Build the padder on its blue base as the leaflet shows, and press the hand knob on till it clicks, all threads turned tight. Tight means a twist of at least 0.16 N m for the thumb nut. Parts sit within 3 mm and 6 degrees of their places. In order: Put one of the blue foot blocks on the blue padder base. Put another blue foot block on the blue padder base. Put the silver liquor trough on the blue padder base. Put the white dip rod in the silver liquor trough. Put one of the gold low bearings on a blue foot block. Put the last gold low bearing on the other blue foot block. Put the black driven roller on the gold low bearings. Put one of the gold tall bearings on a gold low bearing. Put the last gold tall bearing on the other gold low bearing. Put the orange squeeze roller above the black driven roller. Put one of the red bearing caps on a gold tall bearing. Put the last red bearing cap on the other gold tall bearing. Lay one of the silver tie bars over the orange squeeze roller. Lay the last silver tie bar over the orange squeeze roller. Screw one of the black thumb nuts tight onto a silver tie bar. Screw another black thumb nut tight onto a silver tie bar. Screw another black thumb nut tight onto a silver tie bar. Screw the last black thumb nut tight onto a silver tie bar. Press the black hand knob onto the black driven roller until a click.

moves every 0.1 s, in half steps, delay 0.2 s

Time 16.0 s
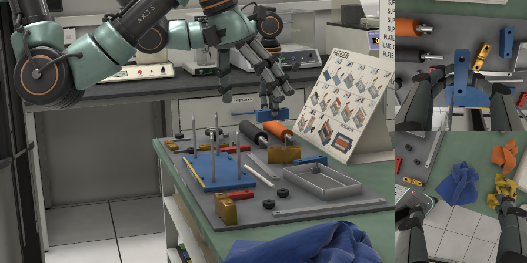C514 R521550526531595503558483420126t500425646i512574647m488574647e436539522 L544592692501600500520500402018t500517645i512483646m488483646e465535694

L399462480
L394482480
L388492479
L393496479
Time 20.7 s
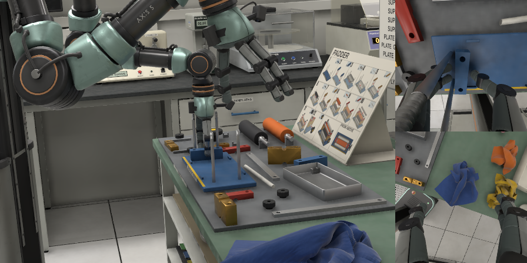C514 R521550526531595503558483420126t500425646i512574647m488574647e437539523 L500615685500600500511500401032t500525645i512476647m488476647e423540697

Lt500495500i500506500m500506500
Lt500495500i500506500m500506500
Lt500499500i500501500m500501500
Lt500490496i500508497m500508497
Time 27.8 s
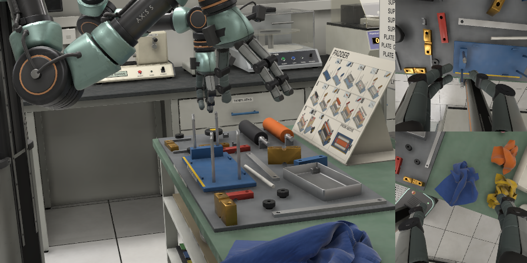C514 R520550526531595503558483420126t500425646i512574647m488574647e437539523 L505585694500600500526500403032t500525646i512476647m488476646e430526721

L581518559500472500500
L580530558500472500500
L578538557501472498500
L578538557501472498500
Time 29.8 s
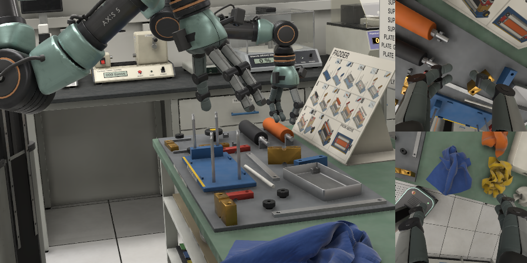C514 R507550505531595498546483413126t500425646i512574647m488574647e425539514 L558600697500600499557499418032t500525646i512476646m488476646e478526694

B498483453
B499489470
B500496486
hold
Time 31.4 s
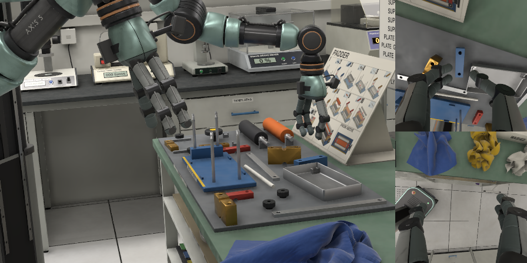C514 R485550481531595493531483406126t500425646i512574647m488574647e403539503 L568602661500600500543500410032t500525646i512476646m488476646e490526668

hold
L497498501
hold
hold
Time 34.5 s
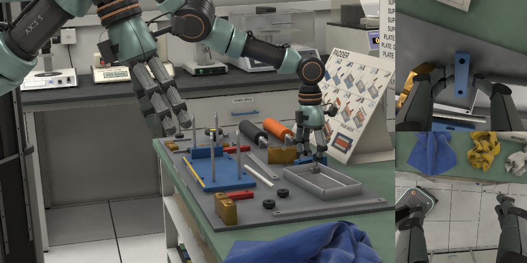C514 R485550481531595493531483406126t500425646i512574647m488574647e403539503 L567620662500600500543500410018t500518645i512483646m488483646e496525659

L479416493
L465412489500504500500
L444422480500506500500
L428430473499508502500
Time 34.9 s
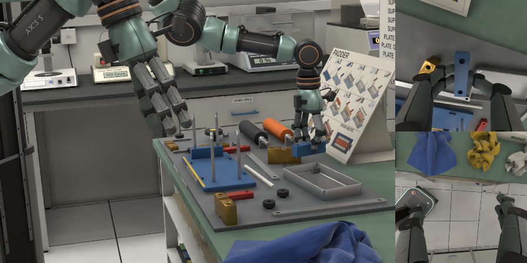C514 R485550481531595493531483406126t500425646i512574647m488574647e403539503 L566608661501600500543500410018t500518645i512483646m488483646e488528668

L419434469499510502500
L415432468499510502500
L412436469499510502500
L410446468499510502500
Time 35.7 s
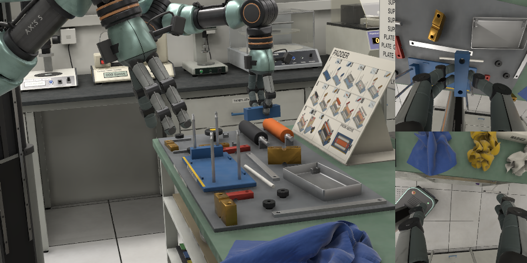C514 R485550481531595493531483406126t500425646i512574647m488574647e403539503 L531581648501600501528501404018t500518645i512483646m488483646e463524694

L418502470499510502500
L441504479499508502500
L467502489
hold
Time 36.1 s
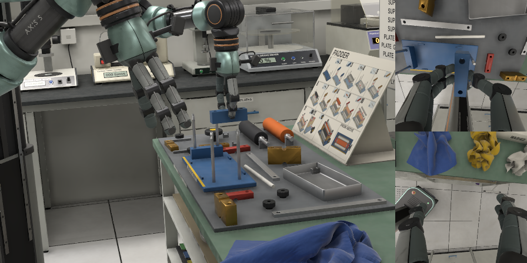C514 R485550481531595493531483406126t500425646i512574647m488574647e404539503 L513582642500600501521501402018t500518645i512483646m488483646e454526694

hold
hold
hold
hold
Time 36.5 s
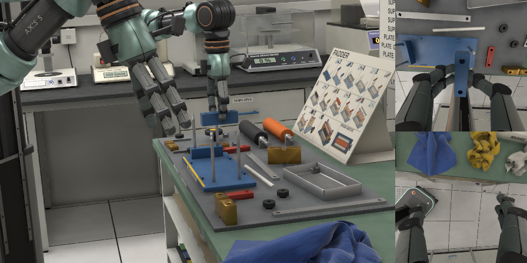C514 R485550481531595493531483406126t500425646i512574647m488574647e404539503 L509582640500600500520500402018t500518645i512483646m488483646e450528693

L497498501
hold
hold
L499498497
L502500488
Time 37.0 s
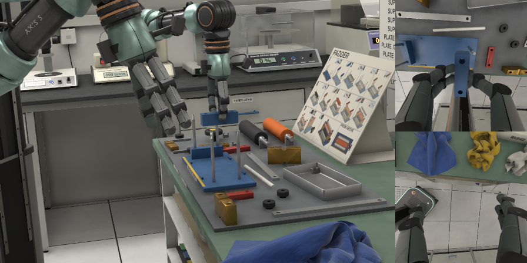C514 R485550481531595493531483406126t500425646i512574647m488574647e404539503 L509582640500600500520500402018t500518645i512483646m488483646e451528693

L506502476
L509502471
L508502473
L504504484
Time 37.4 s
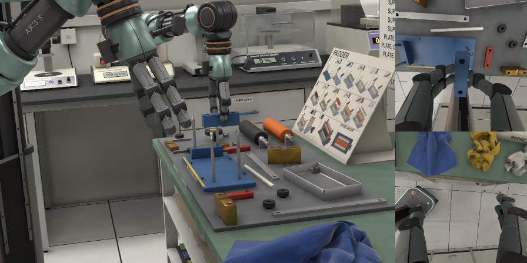C514 R485550481531595493531483406126t500425646i512574647m488574647e404539503 L511583637500600500520500402018t500518645i512483646m488483646e449534685

L498506495
L496506503
L496508503
L497510501
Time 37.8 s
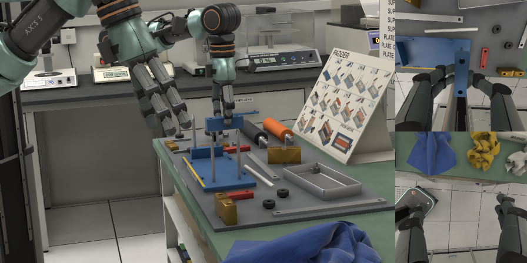C514 R485550481531595493531483406126t500425646i512574647m488574647e404539503 L512584634500600500520500402018t500518645i512483646m488483646e449536681

L498508499
L498504499
hold
hold
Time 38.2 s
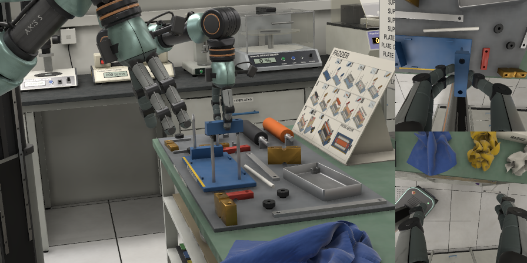C514 R485550481531595493531483406126t500425646i512574647m488574647e403539503 L512587634500600500520500402018t500518645i512483646m488483646e448537680

hold
L499522502
L499548502
L497568501
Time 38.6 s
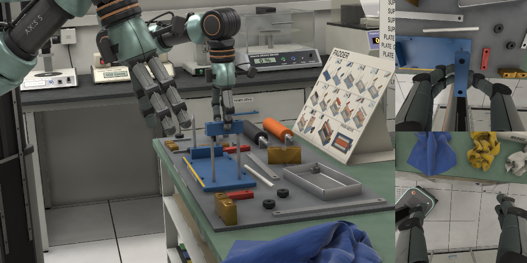C514 R485550481531595493531483406126t500425646i512574647m488574647e404539503 L512587634500600500520500402018t500518645i512483646m488483646e447537680

L498574499
L498578499
L497576501
L499562502t500475488m500521491
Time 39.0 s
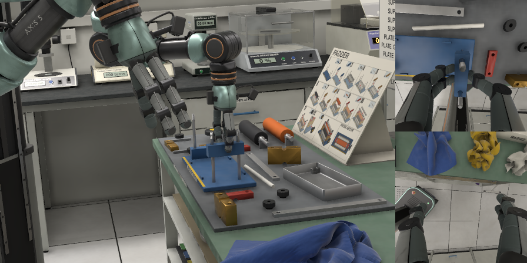C514 R485550481531595493531483406126t500425646i512574647m488574647e404539503 L512602634499600500520500402018t500518645i512483646m488483646e444540674

L499546502
L497528501
L497518501
L498508499
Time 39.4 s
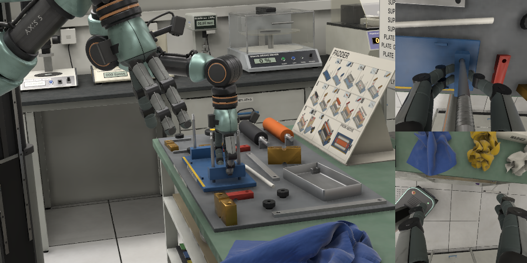C514 R485550481531595493531483406126t500425646i512574647m488574647e404539503 L512615634499600500520500402018t500518645i512483646m488483646e442542669

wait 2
L499502502
Lt500481492i500516493m500516494
Lt500493498i500506498m500506498
L499500502t500501500i500499500m500499500
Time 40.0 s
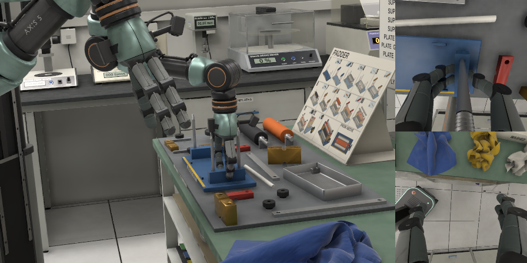C514 R485550481531595493531483406126t500425646i512574647m488574647e404539503 L512617634500600500520501402018t500518645i512483646m488483646e442542668

L499498502t500502500i500498500m500498500
L499494502t500503500i500497500m500497500
L499472502t500504500i500496500m500496500
L497448501t500505500i500494500m500495500
L497440501m500495500
L497446501
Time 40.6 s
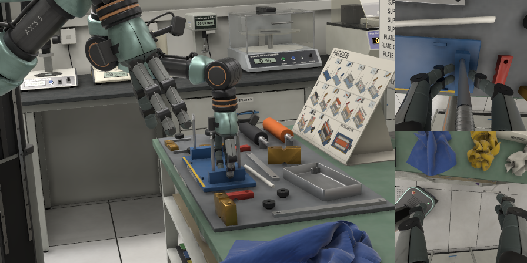C514 R485550481531595493531483406126t500425646i512574647m488574647e404539503 L512614634500600500520500402025t500522645i512480646m488480646e442542669

L497468501
hold
hold
hold
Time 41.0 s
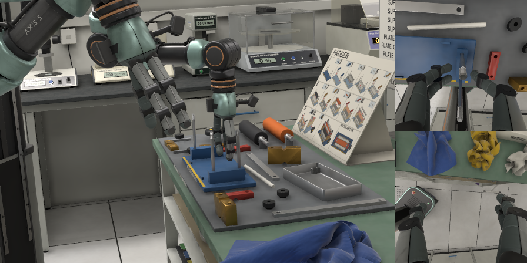C514 R485550481531595493531483406126t500425646i512574647m488574647e404539503 L512604634500600500520500402034t500526645i512475646m488475646e442540673

hold
L500470500t500505500i500495500m500495500
L500442500t500513500i500487500m500487500
L499420502t500521500i500479500m500479500
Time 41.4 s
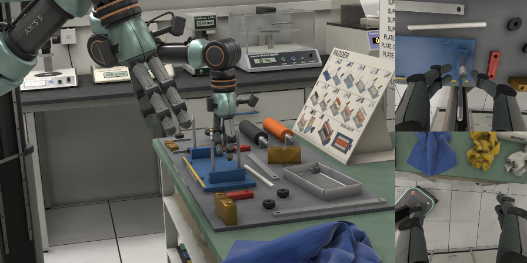C514 R485550481531595493531483406126t500425646i512574647m488574647e404539503 L512602634500600500520500402035t500527645i512474646m488474646e443540673

L502412501500502500500t500526500i500474500m500474500
L519432495500516500500t500528500i500473500m500473500
L539458487500530500500t500520500i500477500m500478500
L566482477500548500500t500513500m500485500
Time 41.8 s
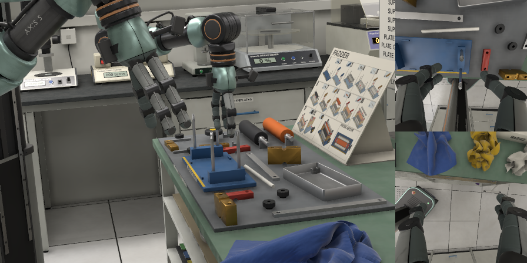C514 R485550481531595493531483406126t500425646i512574647m488574647e404539503 L513587634501600500518500402080t500550646i512452647m488452647e447538679

L585496472500562500500t500508500
L593514469500566500500
L594528470500568500500
L589536472500566500500t500500499
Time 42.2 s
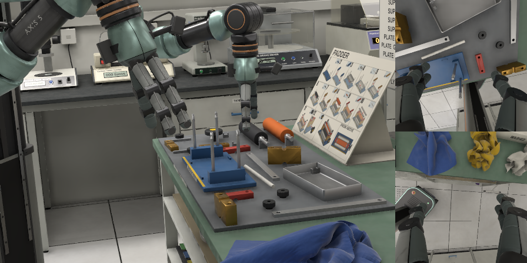C514 R485550481531595493531483406126t500425646i512574647m488574647e404539503 L528584629500600500481500402117t500568646i512434647m488433647e458540671

L589540472501566498500t500499500
L589542472499566497500
L586540473499564497500
L578536475499558497500
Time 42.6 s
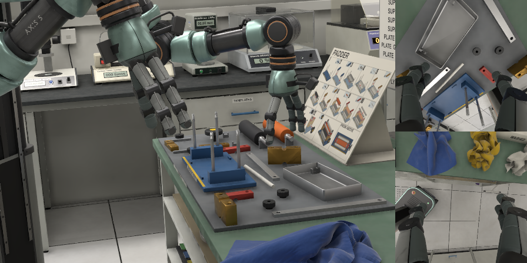C514 R485550481531595493531483406126t500425646i512574647m488574647e403539503 L548593623499600500437500422118t500568645i512434647m488433647e473540655

L569532479499550497500
L552524485499538497500
L535516490502526497500
L520510493502518497500
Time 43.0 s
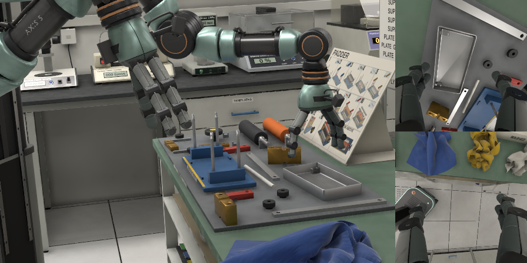C514 R485550481531595493531483406126t500425646i512574647m488574647e403539503 L565601617499600499410499456118t500568646i512434647m488433647e490532641

L512504495499512497500
L507502499498506499500
L507500499500504500500
hold
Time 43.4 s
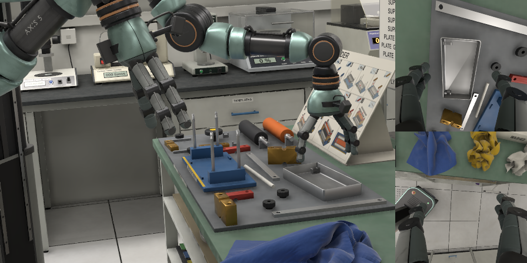C514 R485550481531595493531483406126t500425646i512574647m488574647e403539503 L569603616500600500407500464118t500568646i512434647m488433647e493530639

hold
hold
hold
L492512523
L485528544500502500500
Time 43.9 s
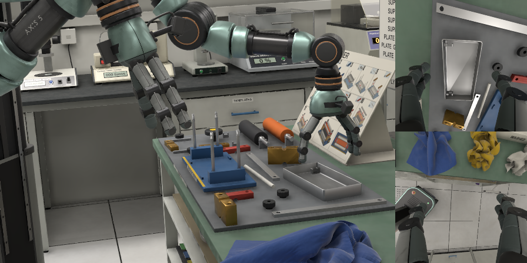C514 R485550481531595493531483406126t500425646i512574647m488574647e403539503 L570603616500600500406500466118t500568646i512434647m488433647e494529638

L481546551
L487556541
L491556525
L496542507
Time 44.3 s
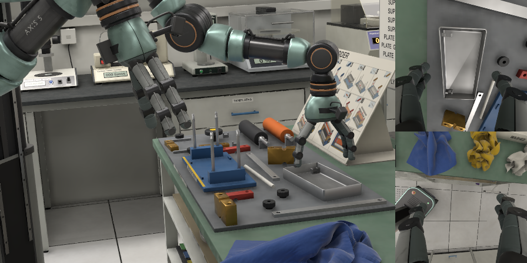C514 R485550481531595493531483406126t500425646i512574647m488574647e403539503 L567609623500600500406500466118t500568646i512434647m488433647e492530642

L498526499
L498512499
L497504501
hold
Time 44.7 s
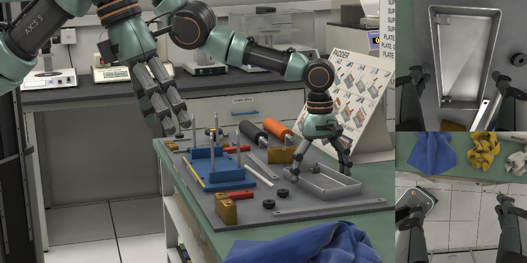C514 R485550481531595493531483406126t500425646i512574647m488574647e403539503 L567619626500600500406500466118t500568646i512434647m488433647e495528641

hold
hold
Lt500496500i500503500m500503500
Lt500495500i500504500m500504500
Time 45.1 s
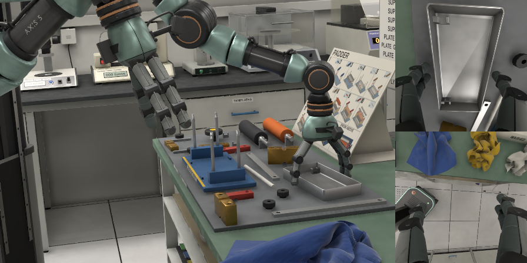C514 R485550481531595493531483406126t500425646i512574647m488574647e403539503 L567620626500600500406500466118t500568646i512434647m488433647e495528640

L496498500i500504500m500504500
Lt500497500i500504500m500504500
Li500504500m500504500
Lt500498500i500504500m500504500
Lt500498500i500504500m500504500
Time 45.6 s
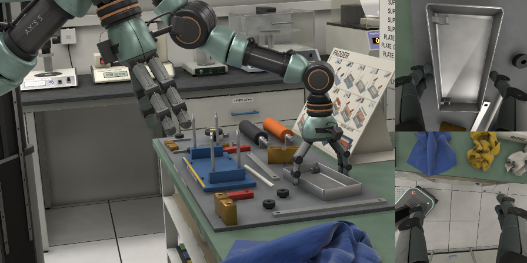C514 R485550481531595493531483406126t500425646i512574647m488574647e403539503 L566620626500600500406500466106t500562646i512440647m488439647e495528641

Lt500497500i500504500m500504500
Lt500497500i500504500m500504500
Lt500497500i500504500m500504500
Lt500497500i500499500m500504500
Lt500498500i500502500m500502500
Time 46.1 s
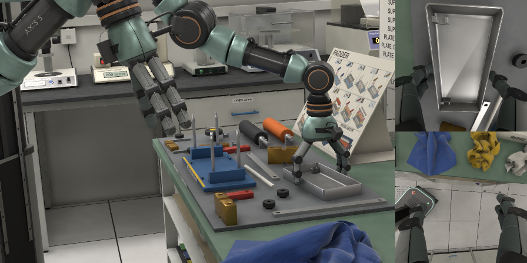C514 R485550481531595493531483406126t500425646i512574647m488574647e403539503 L566620626500600500406500466098t500559646i512444647m488443647e495528641

Lt500491501i500508501m500507501
Lt500484501i500514501m500512501
L497492501t500481501i500515501m500514501
L497466501t500481500i500516500m500516500
L497438501498502499500t500481500i500516500
L496424503498506499500
L494424506500512500500
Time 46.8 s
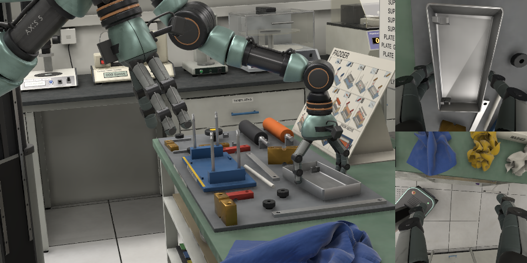C514 R485550481531595493531483406126t500425646i512574647m488574647e403539503 L566617626500600500406500466095t500557646i512445647m488445647e493529642

L493446508500524500500
L491470509500534500500
L490486510502538501500
L491486511500538500500
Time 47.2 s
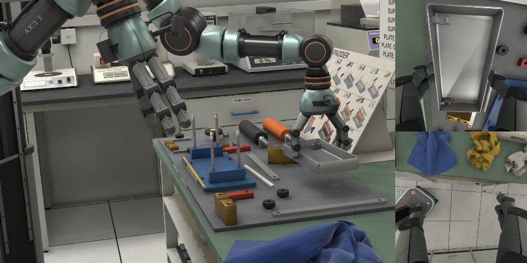C514 R485550481531595493531483406126t500425646i512574647m488574647e403539503 L565603627500600500402500479094t500557646i512446647m488446647e488533648

L490486510500538500500
L490486510500540500500
L490486510500540500500
L489486512500540500500
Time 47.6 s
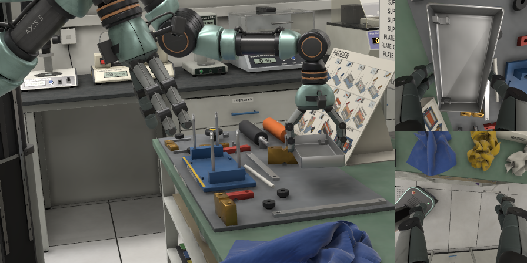C514 R485550481531595493531483406126t500425646i512574647m488574647e403539503 L564601629500600500400500504094t500557646i512446647m488446647e487533650

L490486510500538500500
L490488510500538500500
L490486510500538500500
L490486510500538500500
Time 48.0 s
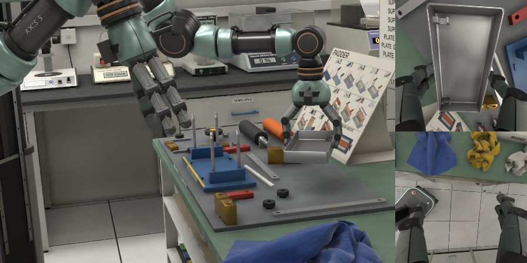C514 R485550481531595493531483406126t500425646i512574647m488574647e403539503 L562599631500600500406500533094t500557646i512446647m488446647e485534653

L490486510500538500500
L490486510500538500500
L490486510500538500500
L490486510500538500500
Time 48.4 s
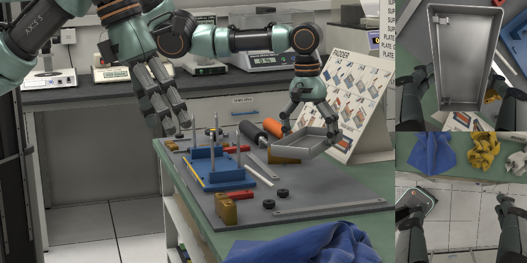C514 R485550481531595493531483406126t500425646i512574647m488574647e403539503 L561597633500600500419500558094t500557646i512446647m488446647e484534656

L490486510500538500500
L490486510501538498500
L490486510501538498500
L490486510500540500500
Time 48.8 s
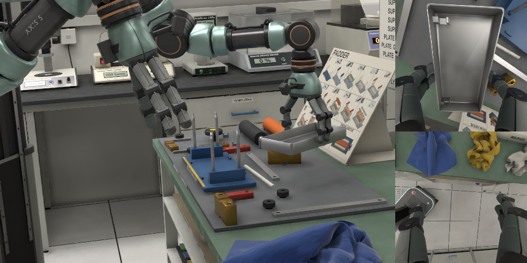C514 R485550481531595493531483406126t500425646i512574647m488574647e403539503 L559595635500600500439500579094t500557646i512446647m488446647e482534659

L490486510500540500500
L490486510500538500500
L489486512500538500500
L490486510500538500500
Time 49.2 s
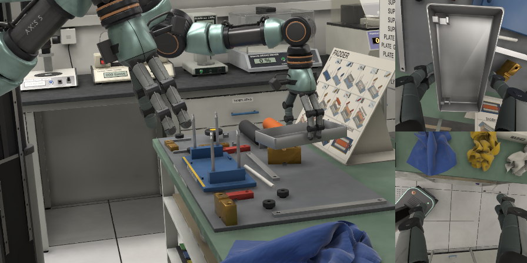C514 R485550481531595493531483406126t500425646i512574647m488574647e403539503 L557593637501600500464500593094t500557646i512446647m488446647e481534663

L490486510500538500500
L490486510500538500500
L490486510500540500500
L490486510500538500500
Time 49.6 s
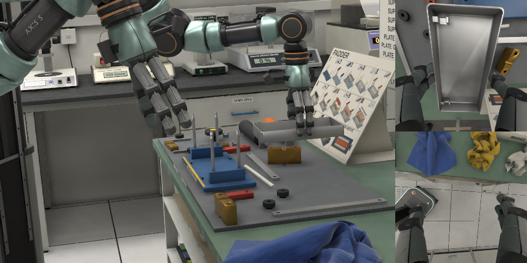C514 R485550481531595493531483406126t500425646i512574647m488574647e403539503 L555591639500600500491500600094t500557646i512446647m488446647e480534666

L489486512500538500500
L490486510500538500500
L490486510500538500500
L490486510501540498500
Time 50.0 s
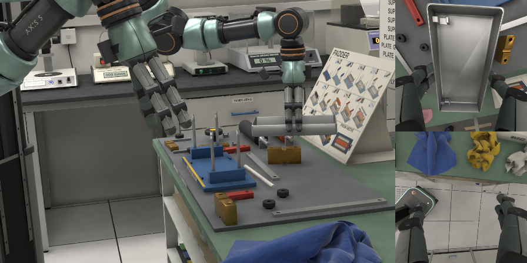C514 R485550481531595493531483406126t500425646i512574647m488574647e403539503 L554589642500600499521500598094t500557646i512446647m488446647e479533670

L490486510501540498500
L490486510500538500500
L490486510502538501500
L490486510500538500500
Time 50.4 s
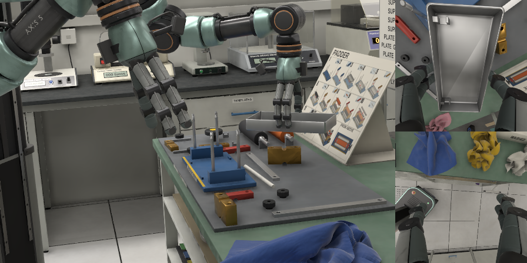C514 R485550481531595493531483406126t500425646i512574647m488574647e403539503 L552587644501600500548500588094t500557646i512446647m488446647e477532673

L490486510500540500500
L489486512500538500500
L488486509500538500500
L490486510500538500500
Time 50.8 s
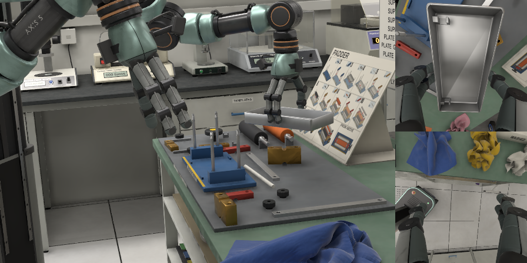C514 R485550481531595493531483406126t500425646i512574647m488574647e403539503 L550585646500600500571500571094t500557646i512446647m488446647e477531677

L490486510500538500500
L490486510500540500500
L490486510501538498500
L488486509500538500500
